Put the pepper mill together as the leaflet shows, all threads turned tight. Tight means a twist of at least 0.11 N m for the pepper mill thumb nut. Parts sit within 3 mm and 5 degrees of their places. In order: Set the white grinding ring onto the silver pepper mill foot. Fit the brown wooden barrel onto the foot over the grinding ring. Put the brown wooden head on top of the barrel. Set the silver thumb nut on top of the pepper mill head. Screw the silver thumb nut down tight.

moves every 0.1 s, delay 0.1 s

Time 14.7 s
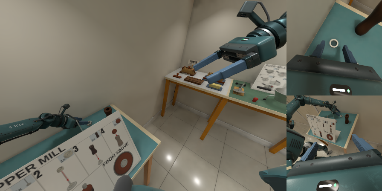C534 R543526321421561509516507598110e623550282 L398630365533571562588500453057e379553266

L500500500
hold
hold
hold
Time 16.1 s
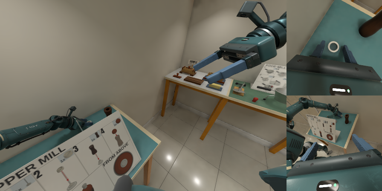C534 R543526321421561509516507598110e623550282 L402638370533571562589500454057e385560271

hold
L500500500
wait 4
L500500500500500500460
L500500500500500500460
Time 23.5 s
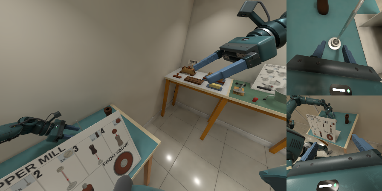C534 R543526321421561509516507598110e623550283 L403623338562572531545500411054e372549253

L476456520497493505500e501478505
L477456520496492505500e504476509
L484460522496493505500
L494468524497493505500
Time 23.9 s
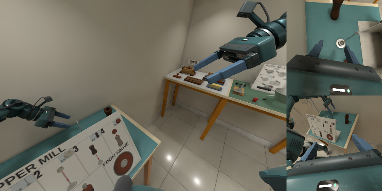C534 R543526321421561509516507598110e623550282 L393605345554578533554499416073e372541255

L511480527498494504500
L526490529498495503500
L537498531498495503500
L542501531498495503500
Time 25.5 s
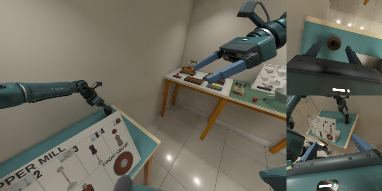C534 R543526321421561509516507598110e623550283 L438605375531589534574500432078e401531288

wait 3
L501504500
L502509501
L503517502
L504522503
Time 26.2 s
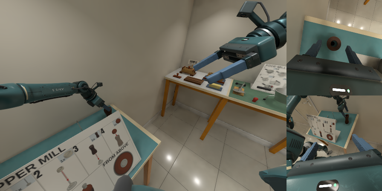C534 R543526321421561509516507598110e623550283 L438607375531589534574500432078e401532289

L504523504
L505520505
L504515504
L502510502
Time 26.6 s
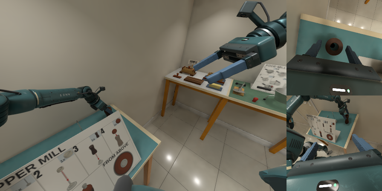C534 R543526321421561509516507598110e623550282 L440616377531589534574500432078e404538291

L501505501
hold
hold
hold
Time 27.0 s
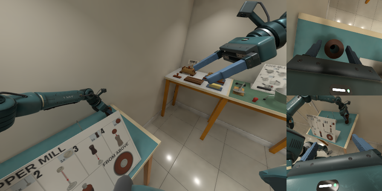C534 R543526321421561509516507598110e623550282 L441619377531589534574500432078e406541292

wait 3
L500500500500500500460
L500500500500500500460
L500500500500500500460
L500500500500500500460
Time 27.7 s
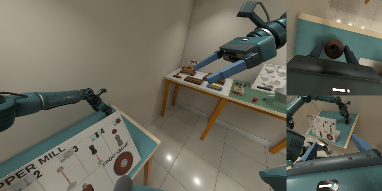C534 R543526321421561509516507598110e623550282 L441619377531589534574500432060e405541292

L500500500500500500460
L500500500500500500490
L500498500500500500490
L500494500500500500490
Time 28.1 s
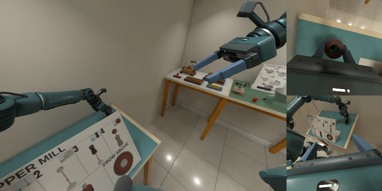C534 R543526321421561509516507598110e623550282 L441619377531589534574500432050e406541292

L499486498
L498479495500499500500
L495473489500496500500
L491469482500494500500
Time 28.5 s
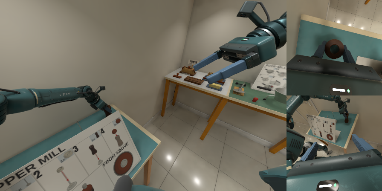C534 R543526321421561509516507598110e623550282 L440614376531589534574500433050e404537291

L488467473500492499500e471472474
L487467467500490499500e466479468
L488465465500489500500e469480466
L490463466499489500500e474480466
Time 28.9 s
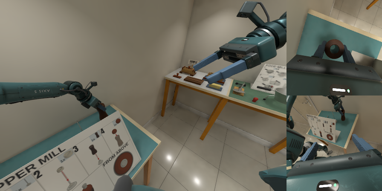C534 R543526321421560509516507598110e623550282 L436601366527589538581500442050e393526281

L492462467499490500500e477484467
L493461468500490500500
L493460468500490500500
L493461467499490500500
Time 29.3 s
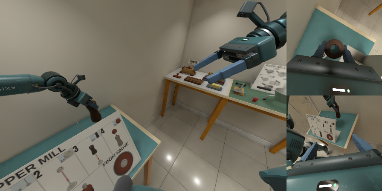C534 R543526321421560509516507598110e623550282 L431583351520589542590500456050e383518267

L491465467499491500500
L486472467499491500500e483502467
L481480467500491500500
L478488468500491500500
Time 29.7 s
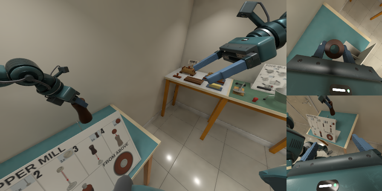C534 R543526321421560509516507598110e623550282 L427570337514589544595500469050e377514253

L480494474500493500500
L485498482499495500500
L491500490499497500500
hold
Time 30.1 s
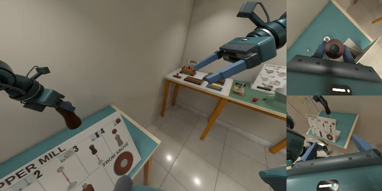C534 R543526321421560509516507598110e623550282 L420568327511589545597500477050e371519241

hold
hold
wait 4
L497501504
L494502510
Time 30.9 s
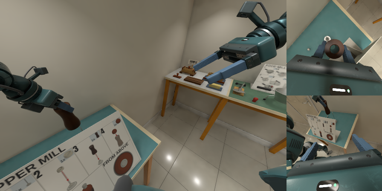C534 R543526321421561509516507598110e623550282 L419568327510589545598500478050e371519240

L490504518
L487506525
L487512525
L488518522
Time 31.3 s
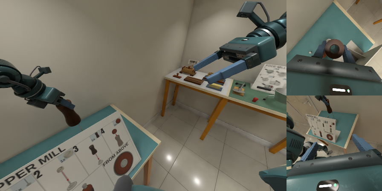C534 R543526321421561509516507598110e623550282 L414570335510589545598500478050e372519244

L492528513
L496537506
L499546501
L500550499e498522508
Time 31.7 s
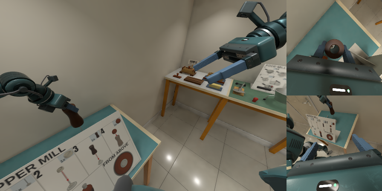C534 R543526321421561509516507598110e623550282 L412583340510589545598500478050e372522249

L500549499e498525508
L500543499
L500531499
L501520499
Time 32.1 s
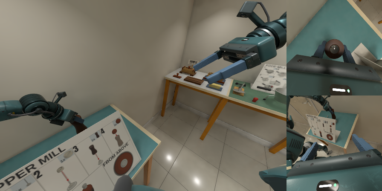C534 R543526321421561509516507598110e623550282 L412602340510589545598500478050e372531252

L500509500
L500503500
hold
hold
hold
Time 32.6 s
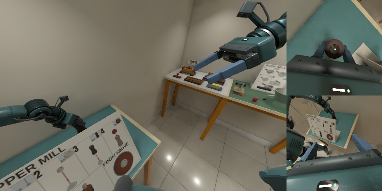C534 R543526321421561509516507598110e623550282 L412606340510589545598500478050e372533253

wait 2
L500501500
L500504500
L500508500
L500510500
L500512501
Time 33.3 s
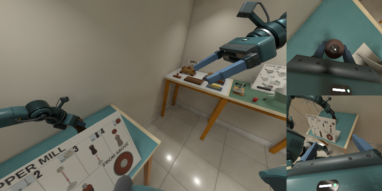C534 R543526321421561509516507598110e623550282 L412608340510589545598500478050e372533253

L500513500
L500513500
L500512500
L500511500
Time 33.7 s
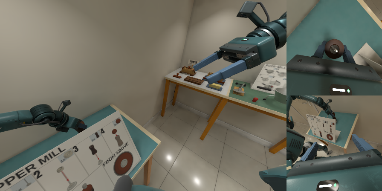C534 R543526321421561509516507598110e623550282 L412613340510589545598500478050e372535255

L500509500e500508501
L500506500e500509501
L500503500
hold
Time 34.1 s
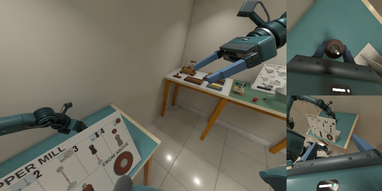C534 R543526321421561509516507598110e622550283 L412617340510589545598500478050e372538255

hold
hold
L500503499500500500523
hold
hold
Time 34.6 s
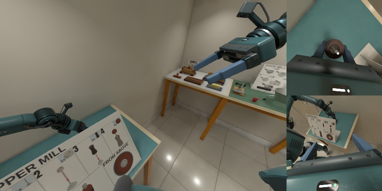C534 R543526321421560509516507598110e623550282 L412617340510589545598500478053e372538255

hold
L500499500
hold
hold
hold
